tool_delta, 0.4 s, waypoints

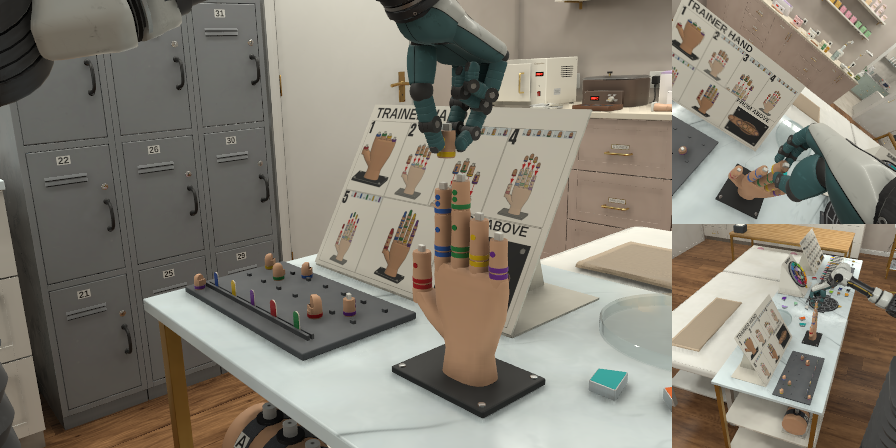R 107 72 631, -3 100 3, 81 0 59, 10, tips 15 34 124, 23 60 125, 6 58 125, -10 43 56, -22 42 51. Base. Camera 331, -1 24 97, 100 5 0

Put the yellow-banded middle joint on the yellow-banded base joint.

R461504522498500524490t501513496i499494498m500494497r500500500l500500500 B500500500
